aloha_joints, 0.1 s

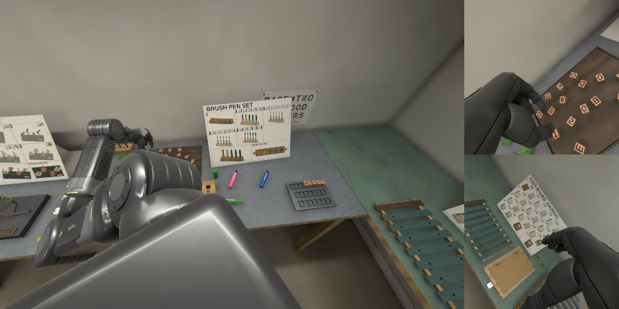R joints -7 119 22 99 109 -62 21, 442 -411 481, 0 0 -100, 100 0 0, 96, tips 15 -12 123, 21 106 124, 4 106 125, -13 107 122, -28 104 102. L joints -49 20 83 106 58 -71 -3, 2 681 146, 2 -2 -100, -59 -81 0, 15, tips 15 -26 124, 15 -68 126, 7 -43 74, -10 -40 66, -22 -39 60. Torso joints 381. Base. Head 57 48. Camera 31 65 671, 37 55 -75, 83 -55 0
[-0.851, 0.345, 1.457, 1.844, 1.010, -1.231, -0.057, 0.15, 0.015, -0.026, 0.124, 0.015, -0.068, 0.126, 0.007, -0.043, 0.074, -0.010, -0.040, 0.066, -0.022, -0.039, 0.060, -0.130, 2.085, 0.388, 1.721, 1.897, -1.089, 0.364, 1.00, 0.015, -0.012, 0.123, 0.021, 0.106, 0.124, 0.004, 0.106, 0.125, -0.013, 0.107, 0.122, -0.028, 0.104, 0.102, 0.381, 0.000, 0.000, 0.000, 0.987, 0.845]

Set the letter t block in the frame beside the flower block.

[-0.819, 0.318, 1.414, 1.676, 1.020, -1.104, -0.233, 0.15, 0.015, -0.025, 0.124, 0.015, -0.068, 0.126, 0.007, -0.043, 0.074, -0.010, -0.041, 0.066, -0.022, -0.039, 0.060, -0.132, 2.085, 0.387, 1.722, 1.895, -1.087, 0.365, 1.00, 0.015, -0.012, 0.123, 0.021, 0.106, 0.124, 0.004, 0.106, 0.125, -0.013, 0.107, 0.122, -0.028, 0.104, 0.102, 0.381, 0.000, 0.000, 0.000, 0.986, 0.845]
